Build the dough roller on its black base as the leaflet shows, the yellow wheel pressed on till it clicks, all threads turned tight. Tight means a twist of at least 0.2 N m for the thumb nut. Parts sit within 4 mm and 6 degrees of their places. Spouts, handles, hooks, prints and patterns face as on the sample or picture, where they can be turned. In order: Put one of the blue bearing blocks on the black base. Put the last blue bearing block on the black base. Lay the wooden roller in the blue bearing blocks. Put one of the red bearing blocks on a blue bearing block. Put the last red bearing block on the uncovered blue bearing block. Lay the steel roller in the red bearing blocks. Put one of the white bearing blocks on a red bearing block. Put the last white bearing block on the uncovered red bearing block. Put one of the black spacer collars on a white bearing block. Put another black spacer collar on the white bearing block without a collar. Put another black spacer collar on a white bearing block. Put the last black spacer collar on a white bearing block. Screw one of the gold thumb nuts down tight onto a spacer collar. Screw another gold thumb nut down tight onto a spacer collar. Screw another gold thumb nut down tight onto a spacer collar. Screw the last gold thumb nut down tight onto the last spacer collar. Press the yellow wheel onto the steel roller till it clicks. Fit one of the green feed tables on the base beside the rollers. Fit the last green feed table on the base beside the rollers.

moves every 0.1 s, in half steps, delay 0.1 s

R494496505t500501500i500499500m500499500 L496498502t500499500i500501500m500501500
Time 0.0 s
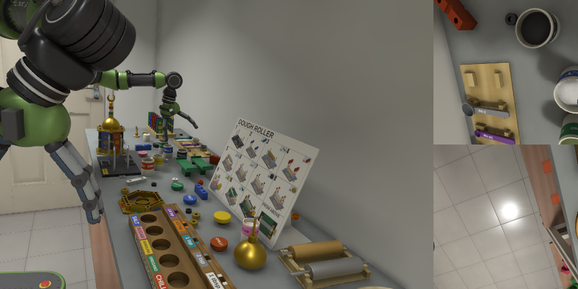C516 R448552337500600500598500518126t500425646i512574647m488574647e398479393 L466583588547588509414548484126t500575645i512426647m488426647e370525571

R492502515503490501500t500509500i500491500m500491500e500530509 L486494502510500498500t500491500i500509500m500509500
R489512529509474505500t500512500i500488500m500488500e492564521 L468486502525502497500t500488500i500512500m500512500
R489528552515450508500t500511499i500489499m500489499 L437474508540504490500t500489500i500511500m500511500
R489542571521430512500t500510499i500490499m500490499 L405458518547508482500t500489500i500511500m500511500
R487548590523418511500t500511500i500489500m500489500 L384450530541512479500t500489500i500511500m500511500
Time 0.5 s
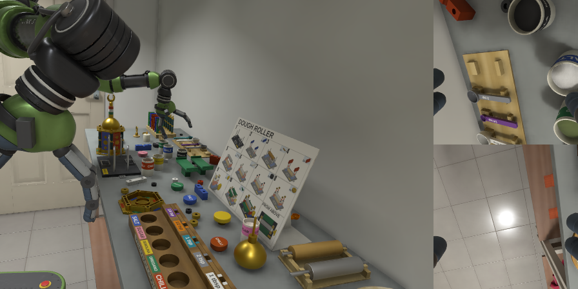C516 R448555342497600506593501536105t500438646i512560647m488560647e397488396 L460581589550584521415553493106t500562646i512439647m488439647e364530568

R480548602521414508500t500512500i500488500m500488500 L376448541530514479500t500489500i500511500m500511500
R471544617519416502500t500512500i500488500m500488500 L376454552517516481500t500489500i500511500m500511500
R462538631515420499500t500512500i500488500m500488500 L376460565506518484500t500489500i500511500m500511500
R452534642514424496500t500512500i500488500m500488500 L378472580492522488500t500489500i500511500m500511500
R446528647514430493500t500512500i500488500m500488500 L385488594479526492500t500489500i500512500m500512500
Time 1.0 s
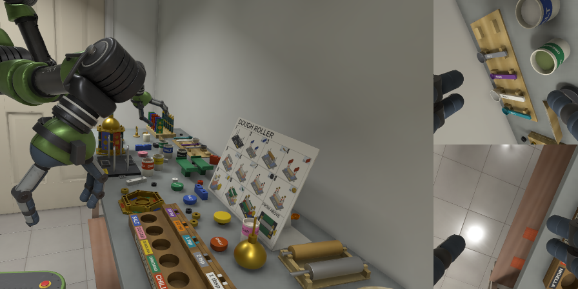C516 R443566365486598514556496583069t500456645i512542647m488542647e388517413 L436571600565572526424564511072t500545646i512456647m488456647e335545565

R442524649516434492500t500512500i500488500m500488500 L390508600467528496500t500489500i500512500m500512500
R440520650516440492500t500512500i500488500m500488500 L390522599465528497500t500488500i500512500m500512500
R439518648516442492500t500504500i500497500m500497500 L384530588468524497500t500493499i500505499m500505499
R439518648516444492500t500517495i500487497m500487497 L376532565477520498500t500483495i500513497m500513497
R439516646516442492500t500504500i500496500m500496500 L377528545485516496500t500495500i500505500m500505500
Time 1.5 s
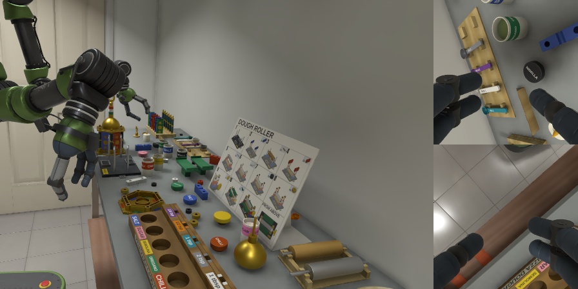C516 R432571397485597518512484598040t500471645i512528647m488528647e368538433 L412574619569572497428569511041t500529645i512471646m488471646e322548569

R437516647516442492500t500516495i500487497m500487497 L397520526492512497500t500486496i500511498m500511498
R436516645519442493500t500496502i500502501m500502501 L425514515495506498500t500503502i500499501m500499501
R439518646519442493500i500503501m500503501 L459508506
R440518645519442493500
R439516644519442493500 L496500500500500500500
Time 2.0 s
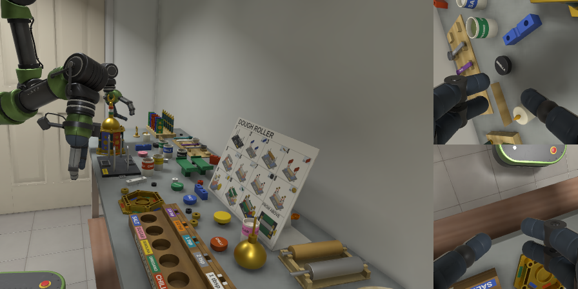C516 R419575429481596522469473591028t500477645i512523646m488523646e347547446 L395578624570571488430571511029t500523645i512477646m488477646e314549566

R441514634519448493500
R452512609516456492500t500499500
R463508577513470494500
R479504541508482498500
hold
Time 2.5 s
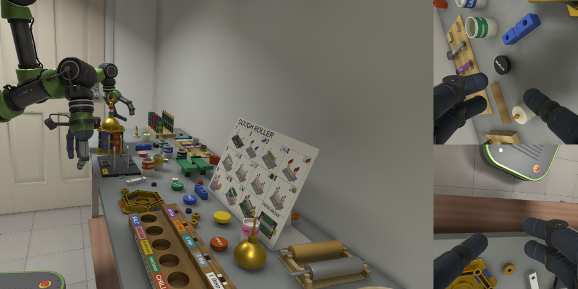C516 R409577453478594525440467573032t500475645i512524646m488524646e331549450 L395578624570571488430571511031t500525645i512476646m488476646e314549566

R499502503503498501500
R500500500
hold
hold
hold
L496498500
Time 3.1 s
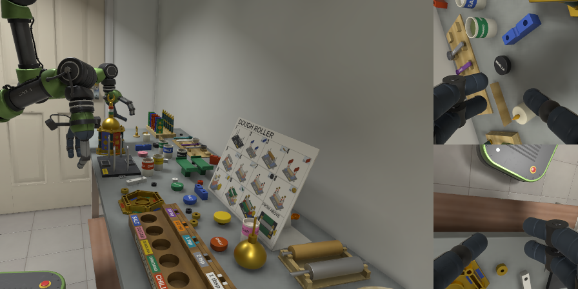C516 R409577454477594526439466571032t500475645i512524646m488524646e330549450 L395578624570571488430571511031t500525645i512476646m488476646e314549566

L495498498
R497500499
hold
hold
R497498499 B501499502
B503493508
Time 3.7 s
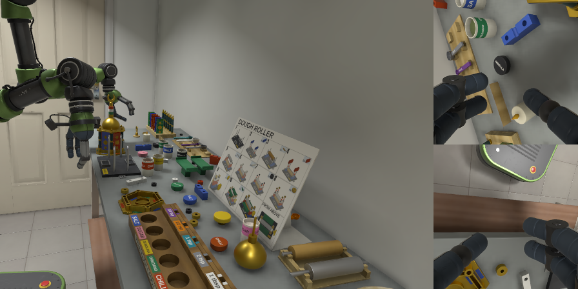C516 R409577454477594526439466571032t500475645i512524646m488524646e330549450 L395578624570571488430571511031t500525645i512476646m488476646e313549566

B507485518
B512476530
B516468540
B520460549
B523454557
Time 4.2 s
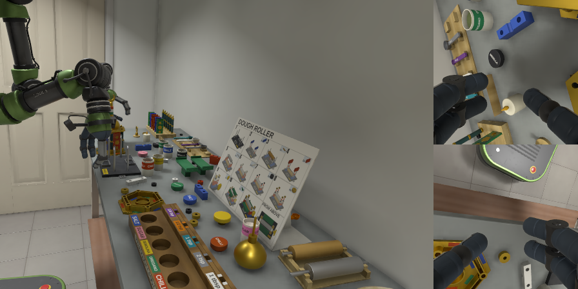C516 R421577456475594523432466564032t500475645i512524646m488524646e341549445 L389578624571570496430571504031t500525645i512476646m488476646e314549558

B526449563
B529446569
B531443573
B532441575
B532441575
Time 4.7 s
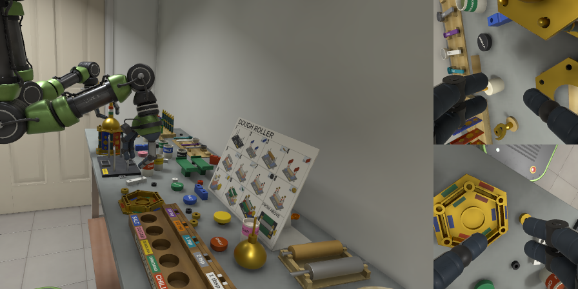C516 R451577464470594516417466545032t500475645i512524646m488524646e375549433 L377578618570570514431571486031t500525645i512476646m488476646e321549537

B532442574
B530444571
B528447567
B525452561
B522458554
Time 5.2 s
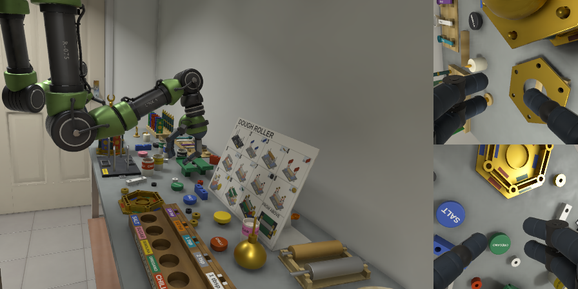C516 R480577481466594507408466521032t500475645i512524646m488524646e415549431 L367577609563571532437571468031t500525645i512476646m488476646e335549516

B518465545
B514472535
L494500501 B510480525
B505488515
hold
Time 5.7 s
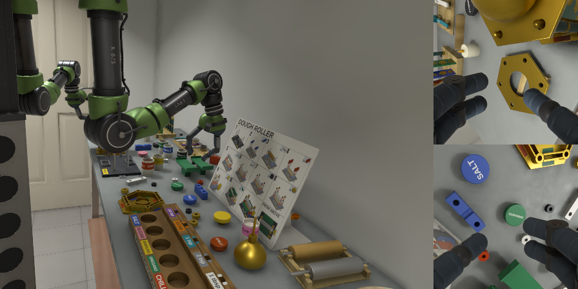C516 R492578493466594502406466508032t500475645i512524646m488524646e437549435 L363578604558571541442571459031t500525645i512476646m488476646e345549506

hold
hold
hold
hold
hold
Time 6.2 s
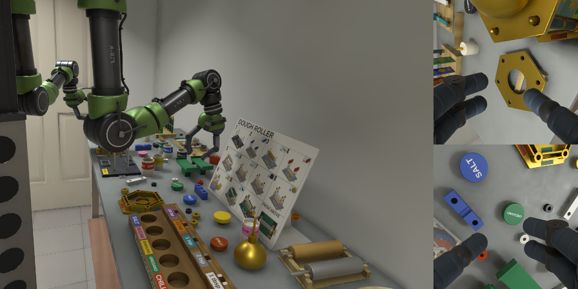C516 R491577494466594502406466507032t500475645i512524646m488524646e438549435 L361578604558570541443571459031t500525645i512476646m488476646e345549505

hold
hold
hold
hold
hold
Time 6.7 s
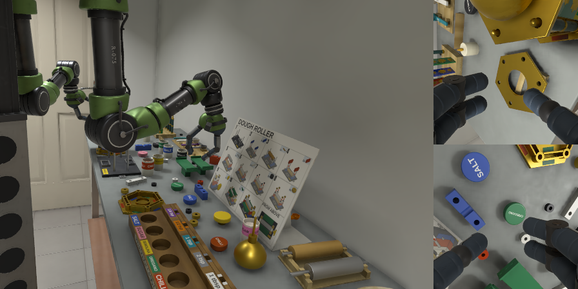C516 R492577493466594502406466507032t500475645i512524646m488524646e439549435 L362578604558571541443571459031t500525645i512476646m488476646e345549505

hold
R505512497503488492500
R511528495504476485500
R516550492507460472500
R521564488508448465500
R521570488509442458500
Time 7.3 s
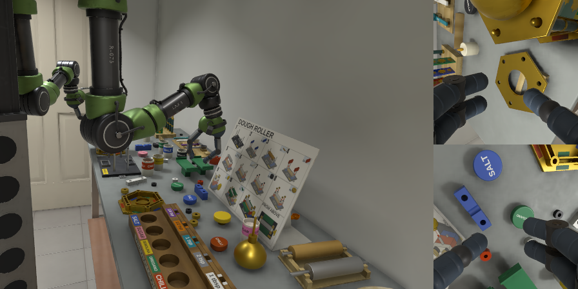C516 R494581493473596500404473496032t500475645i512524646m488524646e436549432 L362578604558571541443571459031t500525645i512476646m488476646e345549505

R519568489509442458500
R512560492507454468500
R506548495505470478500
R504530498
R502514499502494495500
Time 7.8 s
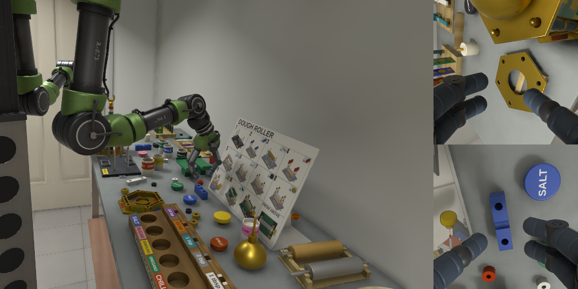C516 R498595491498600499408497460032t500475645i512524646m488524646e426548421 L362578604558571541443571459031t500525645i512476646m488476646e345549505

R499504498
hold
hold
hold
R502520499502498499500
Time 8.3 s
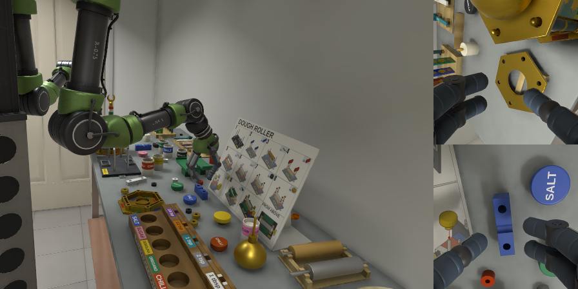C516 R498597492500600500409500458032t500475645i512524646m488524646e425547420 L362578604558571541443571459031t500525645i512476646m488476646e345549505

R503540501
R503538501
R500522500
hold
hold
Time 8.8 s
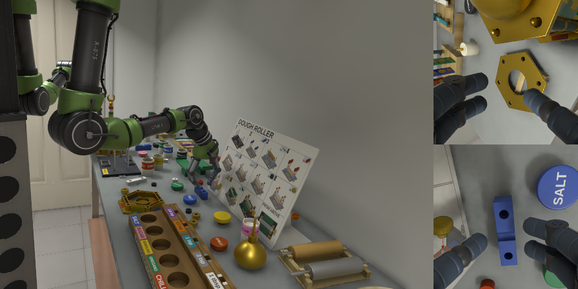C516 R498602492500600500410500457032t500475645i512524646m488524646e425547420 L362578604558571541443571459031t500525645i512476646m488476646e345549505

hold
R500508500
R500516500
R500522500
R501524497498500501500
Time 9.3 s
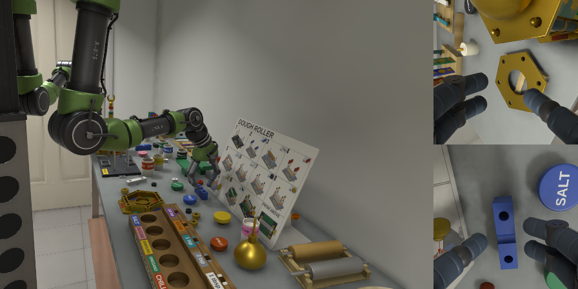C516 R498604492500600500410500457032t500475645i512524646m488524646e425547420 L362578604558571541443571459031t500525645i512476646m488476646e345549505

R501526497
R501524497
R499520498t500504499i500498499m500498499
R499514498t500502500i500498500m500498500
R499508498t500503500
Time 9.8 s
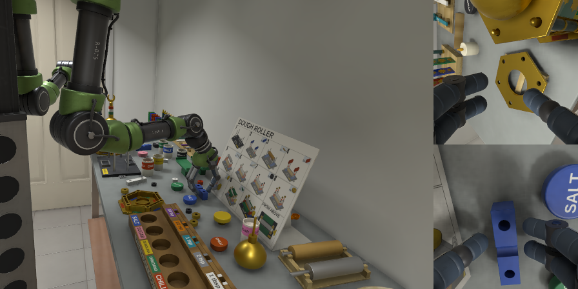C516 R498609492500600499410500457029t500476645i512523646m488523646e425548420 L362578604558571541443571459031t500525645i512476646m488476646e345549505

R499504498t500505499i500496500m500496500
Rt500501500i500499500m500499500
Rt500502500i500497500m500497500
Rt500503501i500496501m500496501
R499500498
Rt500504500i500495500m500495500
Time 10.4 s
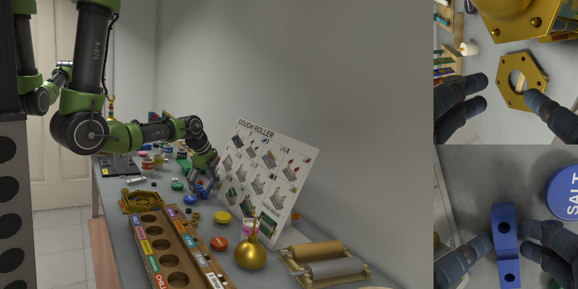C516 R498610492500600500410500457021t500481645i512519646m488519646e425548420 L362578604558571541443571459031t500525645i512476646m488476646e345549505

Rt500505500i500494500m500494500
Rt500501499i500498499m500498499
Rt500504498i500497498m500497498
Rt500508497i500495498m500495498
Rt500509497i500494498m500494498
hold
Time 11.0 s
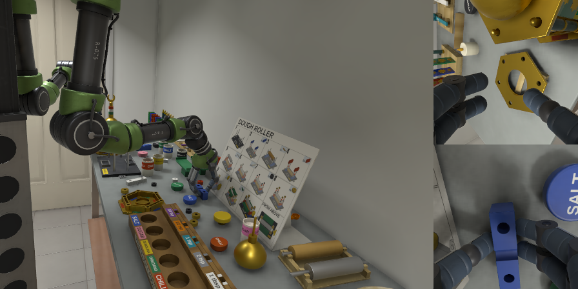C516 R498610492500600500410500457015t500484645i512516647m488516647e425548420 L362578604558571541443571459031t500525645i512476646m488476646e345549505

Ri500493498m500493498
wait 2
R499478498
R497458499503506501500
R491450500508528507500
R484458503511552515500
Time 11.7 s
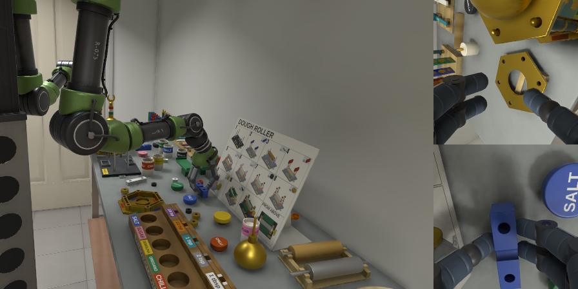C516 R498607492500600500409500458015t500484645i512516647m488516647e425548420 L362578604558571541443571459031t500525645i512476646m488476646e345549505

R472468507517572521500
R463474511517582523500
R456478514520588524500
R450482517519590522500
R446484517519590522500
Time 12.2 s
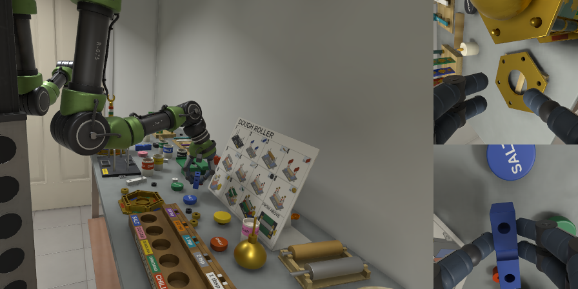C516 R492600495490598514401489504015t500484645i512516647m488516647e426548420 L362578604558571541443571459031t500525645i512476646m488476646e345549505

R444484518519590522500
R441486519520590524500
R441486519520590524500
R441486519520590524500
R441486519520588524500
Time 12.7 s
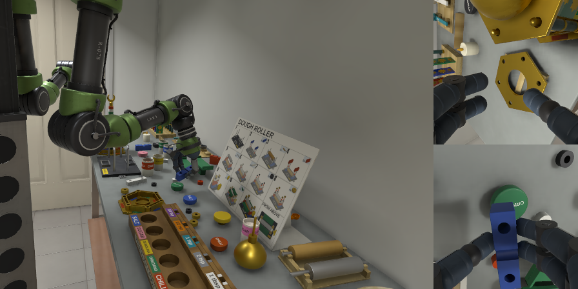C516 R480597500491593536427469561015t500484645i512516647m488516647e427547417 L362578604558571541443571459031t500525645i512476646m488476646e345549505

R439484520518588525500
R439484520518588525500
R439482520518590525500
R439484520518590525500
R437482521517590527500
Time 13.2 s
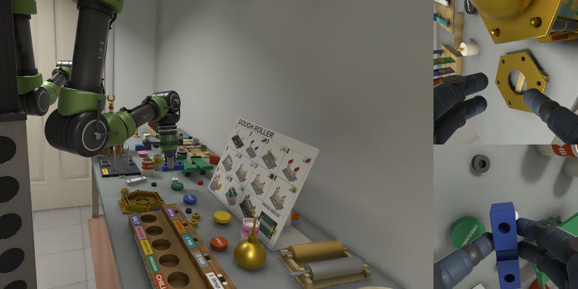C516 R467594505505586551483451585015t500484645i512516647m488516647e428547413 L362578604558571541443571459031t500525645i512476646m488476646e345549505

R437480521515590528500
R438478523510590531500
R439476525506588531500
R439474526504588531500
R439472526501588530500
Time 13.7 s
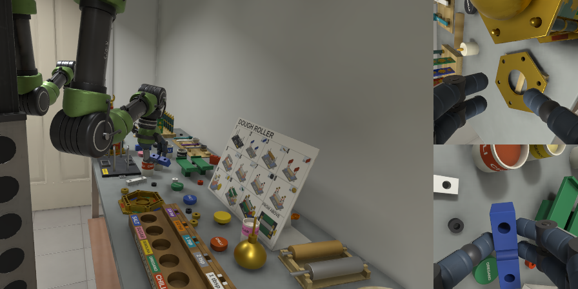C516 R454590510523584550547446570015t500484645i512516647m488516647e432547412 L362578604558571541443571459031t500525645i512476646m488476646e345549505

R439470526499590531500
R439470525497590532500
R439470525496590533500
R439470525496590533500
R441470526496590533500
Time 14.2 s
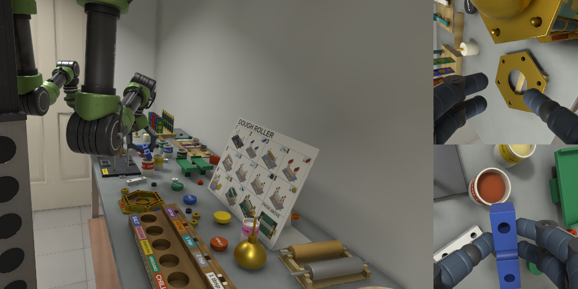C516 R442584516531590531589462523015t500484645i512516647m488516647e436548419 L362578604558571541443571459031t500525645i512476646m488476646e345549505

R441470526497588532500
R443472525497588532500
R445474524497590532500
R447478523497590532500
R449482522497588532500
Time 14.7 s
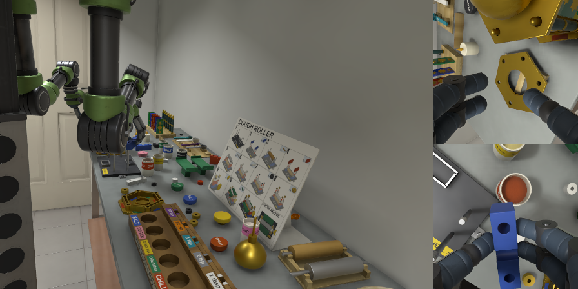C516 R430578522523597511591483462015t500484645i512516647m488516647e437549428 L362578604558571541443571459031t500525645i512476646m488476646e345549505

R457490520497588532500
R464498517498584529500
R475510512498566523500
R485516505499546516500
R492514502500526509500
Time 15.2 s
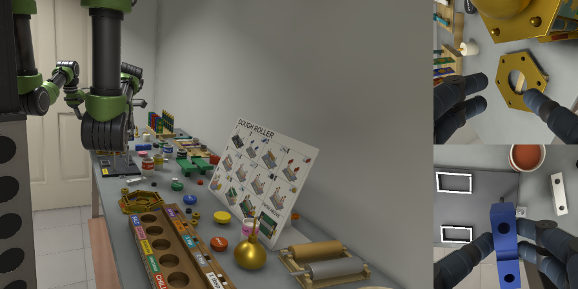C516 R420577527504600500554498416015t500484645i512516647m488516647e437549430 L362578604558571541443571459031t500525645i512476646m488476646e345549505

hold
hold
hold
hold
R500508496497500499500
R502516495
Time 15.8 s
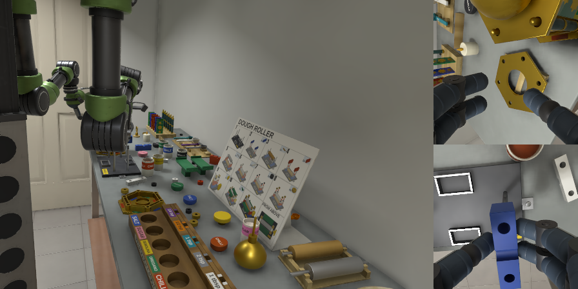C516 R419579527500600500544500410015t500484645i512516647m488516647e438549430 L362578604558571541443571459031t500525645i512476646m488476646e345549505

R502522495497502499500
R501522497
hold
hold
hold
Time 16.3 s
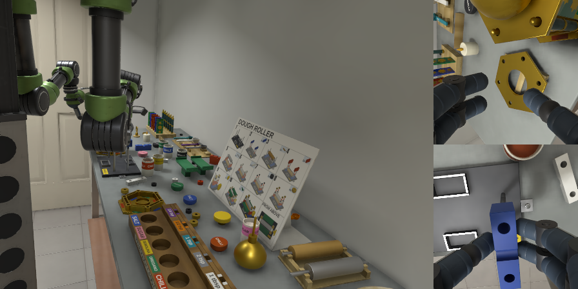C516 R419583527501600498543498410015t500484645i512516647m488516647e438549429 L362578604558571541443571459031t500525645i512476646m488476646e345549505

R501500497
hold
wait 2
R501528497
R499558498
R501582497
